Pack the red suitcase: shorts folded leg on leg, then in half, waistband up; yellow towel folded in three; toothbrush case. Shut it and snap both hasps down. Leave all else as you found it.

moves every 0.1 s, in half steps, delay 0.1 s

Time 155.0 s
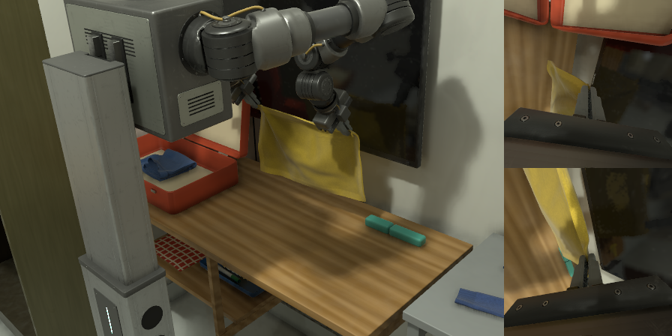C527 R562670629544579543557438554004e574576576 L499670694544579543557438555003e438587712

R500534500497498503500 L500536500497500503500
R500536500497498503500 L498536499497500503500
R500534500497500503500 L498534499497500503500
R499532497497500503500 L496532498497500503500
R495530496497500503500 L495530496497500503500
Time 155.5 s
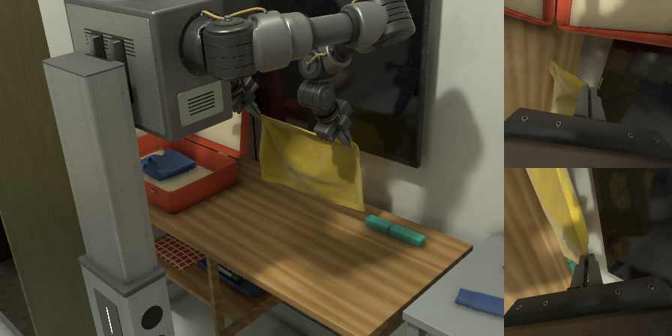C527 R562679629542581540559442556004e575583575 L499679694542581541558442556003e436595712

R489530489498498504500 L489528489495500502500
R479528482498498506500e504532486 L481528483495500502500
R472526473498498506500e506538481 L472528473495500502500
R468526469498500506500e502540486 L468526469495502502500
R465526465498500506500 L465524465494502504500
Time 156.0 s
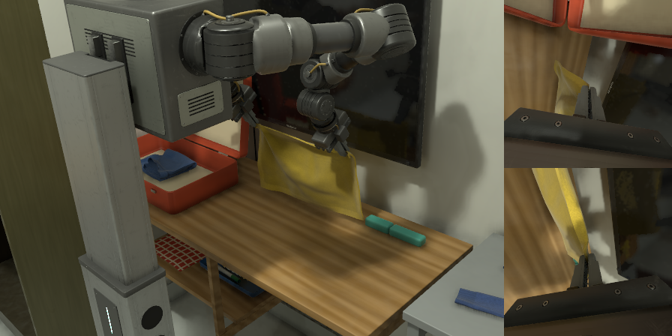C527 R558685627539583539560445558004e576589573 L496685692541583538559444558003e434599712

R465526465496500505500 L464524467494500504500
R464524467496498505500 L464526467494500504500
R464524467496500505500 L464526467495500502500
R465524465498500506500 L465524465495500502500
R463526465498500506500 L464524463494500504500e505518493
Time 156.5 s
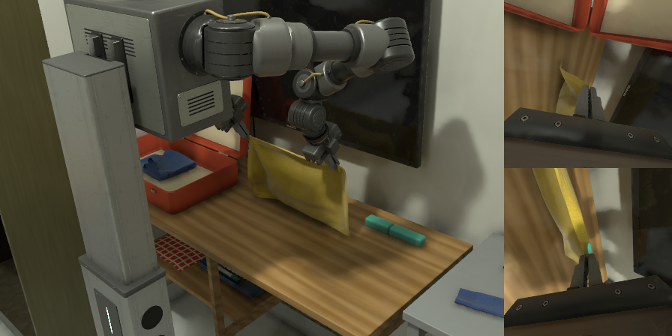C527 R549691618535586537562449559004e575597573 L487692683539586533561449560003e433605711

R462526462497498507500 L462524462494500504500
R462526462495498507500 L462526462494500504500
R462526462495498507500 L461526464494500504500
R461526464495500507500e492538494 L463526465494502504500
R461530464497500507500e492550477 L461530464494502504500
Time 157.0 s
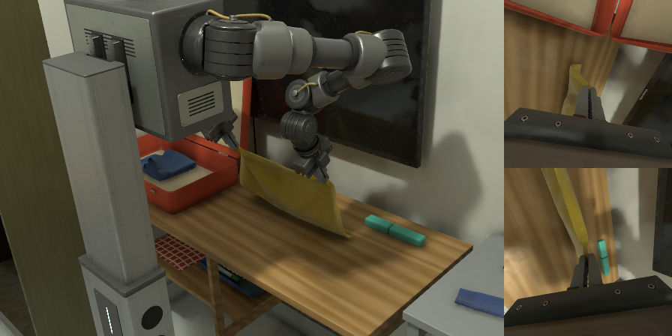C527 R542697610531588536564453561004e574602572 L479697675537588530562453562003e433609709

R463530465495500507500e493550480 L463532465494500504500
R465534465495500507500e491544485 L463534465493500506500
R464534467495500507500e491536492 L467534466493500506500
R466536468495500507500e491534490 L466536468493500506500
R464538467495498507500e491536485 L466538468493500506500
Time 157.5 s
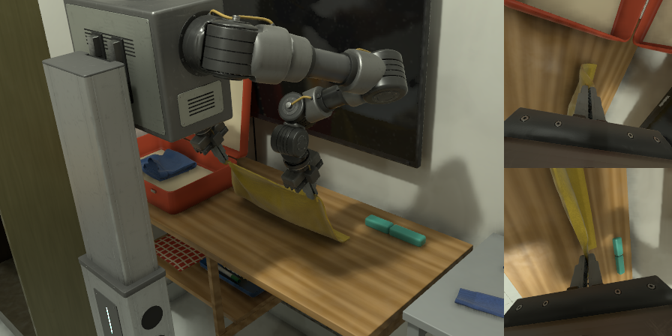C527 R533704602526591532566459562004e572612569 L470704667534591525565458564003e430616707

R466538468495498507500 L466538468493500506500
R468538469495500507500 L468538469493502506500
R469538470495500507500 L469538470493500506500
R471538470495500507500e493540466 L469538471493500506500e478522491
R471538472493500506500e493546456 L471538472495500507500
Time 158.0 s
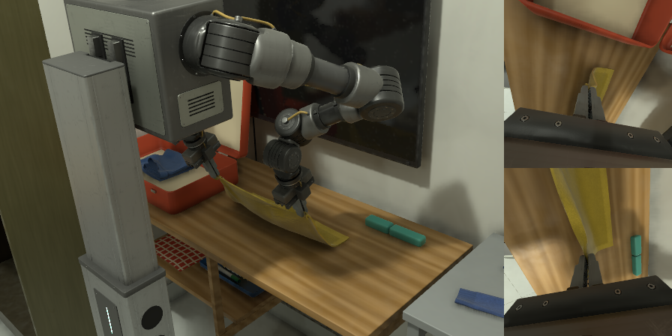C527 R525714594521593529568465564004e569623564 L462714659529594520567465566003e425626705

R472538473493500506500e489542460 L472538473496500505500
R474540474493500506500e489534476 L472538473495500507500
R473540476495500507500e489526485 L473538476495500507500
R475538476494500504500 L475538476495502507500
R476536479494500504500 L476538479496500505500
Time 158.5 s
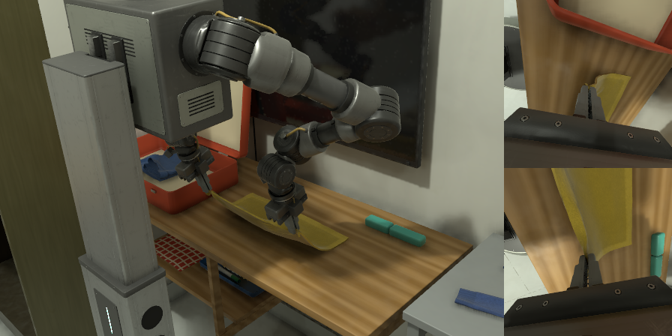C527 R519723589518595524569470566004e567630558 L456722653525595517568471567003e423630703

R476536479494500504500e486530477 L478538480496500505500
R478536480495500507500e488530462 L478536480496500505500
R481536479496500505500e487528469 L480534481495500507500e485524485
R484534482496500505500e489520485 L482532481e474528485
R483532484494498504500 L483532484496500505500e476526485
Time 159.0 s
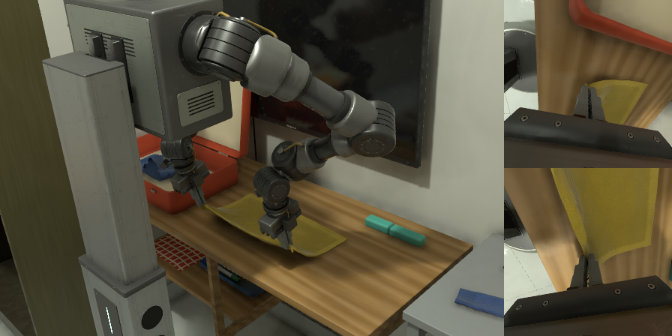C527 R514732583514597520570476567004e563637552 L451732648520597513570476568003e419637699

R482530486494500504500 L482532486496500505500
R484528487494500504500 L486528487496500505500
R487528486496500505500 L487526486496500505500
R488526486496500505500 L488526486498500506500
R488524486496500505500e488516486 L489524489498500506500
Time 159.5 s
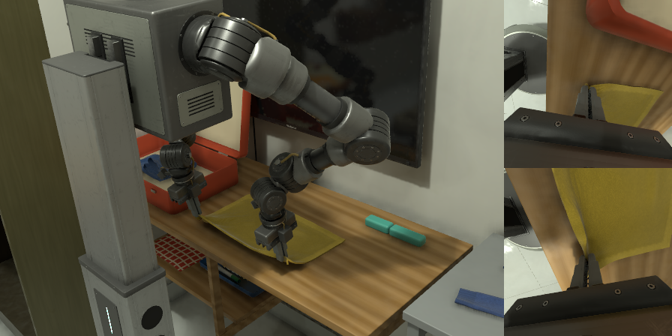C527 R510739580511598516571481568004e561641552 L447739645516598510570481569003e417641696

R494516493e492512488 L492516492
Re496508490
R500500500
hold
hold
